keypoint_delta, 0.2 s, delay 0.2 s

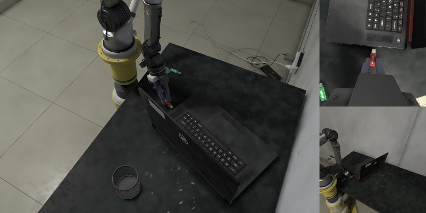R 15 859 648, 23 94 -27, -76 0 -65, 17. Camera 886, -1 81 58, 100 1 0

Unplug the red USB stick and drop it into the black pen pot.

R497486504487500489513500511
